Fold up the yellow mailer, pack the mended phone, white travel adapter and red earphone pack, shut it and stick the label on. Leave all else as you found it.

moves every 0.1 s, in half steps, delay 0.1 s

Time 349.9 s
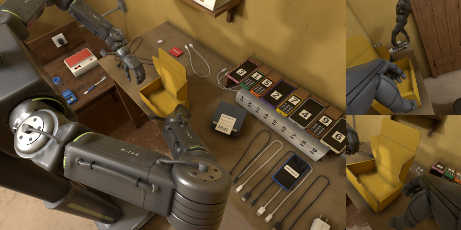C556 R486669358469592523551495586054t513506604i518572606m503573605r490573602l477575592e501586269 L438672413497591459418521553046t513490604i518432605m503431605r489431602l477429592e371587455

L403484531464472515500e367534491
L406486531464472515500e372536482
L408486532463470513500e378532474
L408488532463470513500e388524469
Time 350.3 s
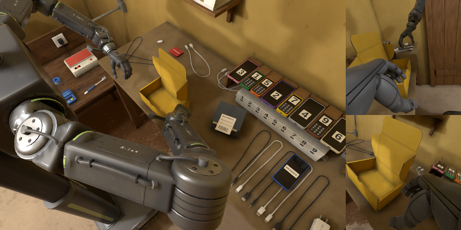C556 R486669358469593522550496586054t513506604i518572606m503573605r490573602l477575592e502584271 L423669417498581442409523535046t513490604i518432605m503431605r489431602l477429592e350592454

L408488532463470513500e400516466
L406486531463470513500
L406486531464470512500
L407486530464470512500
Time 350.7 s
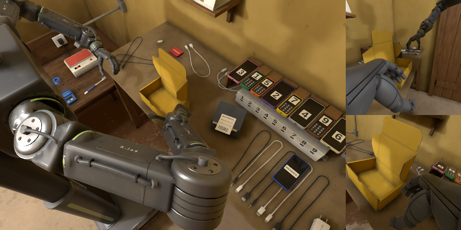C556 R486669358469593522550496587054t513506604i518572606m503573605r490573602l477575592e502584271 L407667423505566425403521513046t513490604i518432605m503431605r489431602l477429592e329595448

L425490524471476510500
L452494514
L478496505
hold
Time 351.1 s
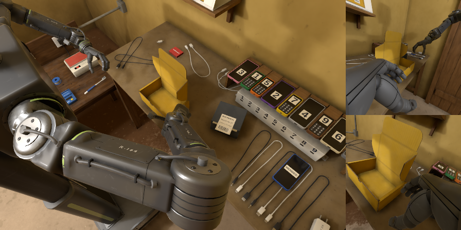C556 R486669358469593522550496587054t513506604i518572606m503573605r490573602l477575592e502584271 L398665426510557418402518500046t513490604i518432605m503431605r489431602l477429592e322594444

L498498499499500502500
hold
R498500499
hold
hold
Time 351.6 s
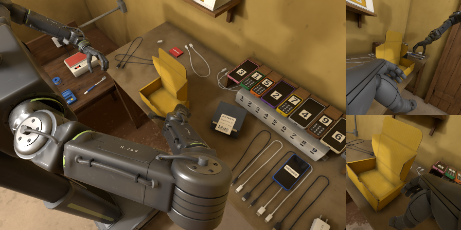C556 R486669358469593522550496587054t513506604i518572606m503573605r490573602l477575592e502584271 L398665426510556418402517500046t513490604i518432605m503431605r489431602l477429592e322594444

B504500500
B513500500
B526500500
B538500500
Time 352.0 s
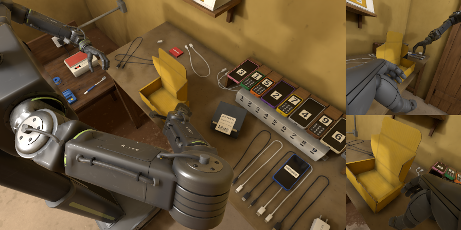C556 R488669360470593522550496587054t513506604i518572606m503573605r490573602l477575592e504584273 L399665427510557418402518500046t513490604i518432605m503431605r489431602l477429592e324594445

B547500500
B551500500
B551500500
B547500500
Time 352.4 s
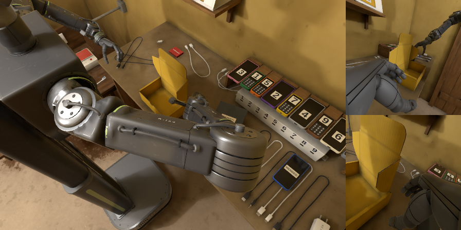C556 R504670374469593521550497587054t513506604i518572606m503573605r490573602l477575592e518584284 L416665441510556418401517500046t513490604i518432605m503431605r489431602l477429592e338594457

B539500499
B528500499
B514501500
hold
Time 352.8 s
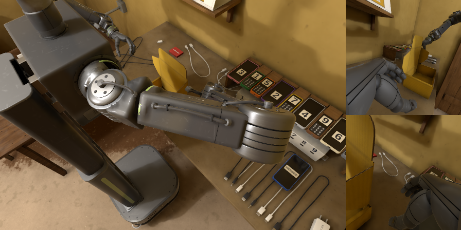C556 R516670383469593521550497586054t513506604i518572606m503573605r490573602l477575592e531584295 L428665451510556418401517500046t513490604i518432605m503431605r489431602l477429592e351594468

hold
hold
hold
hold
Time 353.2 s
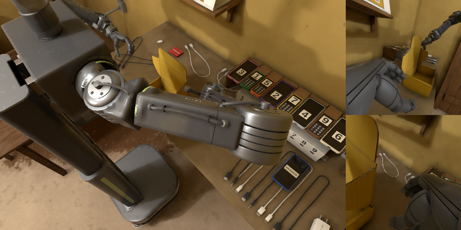C556 R515669383470593522550496586054t513506604i518572606m503573605r490573602l477575592e531584295 L426665450510557418402518500046t513490604i518432605m503431605r489431602l477429592e351594468

hold
hold
hold
hold
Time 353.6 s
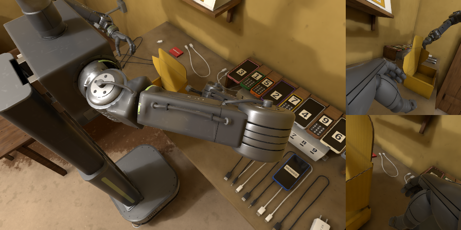C556 R515669383469593522550496586054t513506604i518572606m503573605r490573602l477575592e531584296 L427665451510556418402517500046t513490604i518432605m503431605r489431602l477429592e351594469

hold
hold
R516500484500516500500t500497500i499504500m500503500r500503500l500503499e489518470
R531500469502532501500t500491500i499509500m500509500r500509500l500507497e478530442
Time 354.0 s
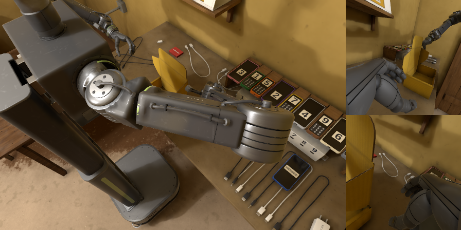C556 R516669383470593522551496586055t513506604i518573606m503573605r490574602l477576591e531585295 L427665451510556418402517500046t513490604i518432605m503431605r489431602l477429592e352594469

R543500455502544501500t500486500i500512500m500514500r500513500l500510496e463540422
R549500447502548501500t500486499i500513499m500514500r500513500l499510495e459540421
R552500447502550501500e458536428
R554500448502552501500e459530437
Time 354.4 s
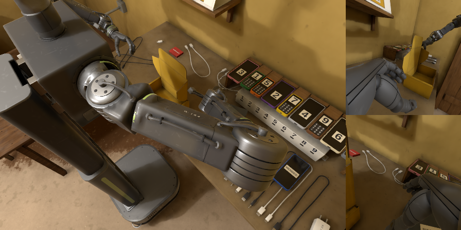C556 R522669377474592529568496573081t513491604i518587605m503588606r490588603l476586587e527589286 L427665450510557418402517500046t513490604i518432605m503431605r489431602l477429592e351595468

R554500448502552501500e464522452
R554500448502552501500e469512459
R554500448502552501500
R552500450502552501500
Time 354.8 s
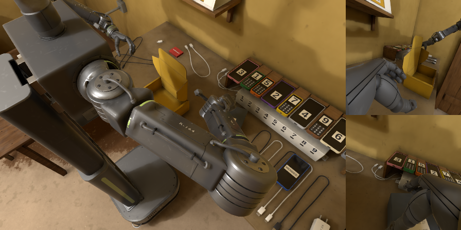C556 R531669370482592536586497551081t513489603i517587605m503590606r490590602l476588586e521593277 L427665451510556418402517500046t513490604i518432605m503431605r489431602l477429592e352594469

R552500450502552501500
R552500450500552503500
R552500450502552501500
R551500451502552501500
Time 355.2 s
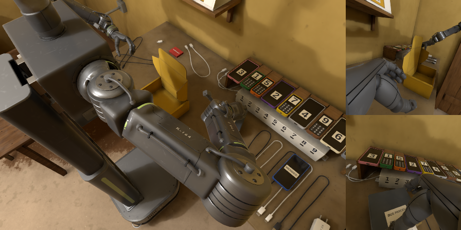C556 R540670362491591540597498526081t513489603i517588605m503590606r490590602l476588586e518593273 L427665450510557418402517500046t513490604i518432605m503431605r489431602l477429592e352594469

R549500450502552501500
R551500449500552503500
R555500447500552503500
R559502445497550503500
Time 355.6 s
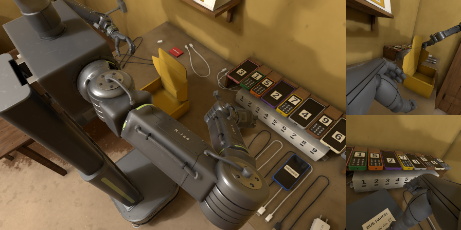C556 R548670355502591542600499498081t513489603i517588605m503590606r490590602l476588586e517593272 L427665451510557418402517500046t513490604i518432605m503431605r489431602l477429592e352594469

R566504440493550505500
R574506434486548507500
R582508427481546510500
R590508424477544512500
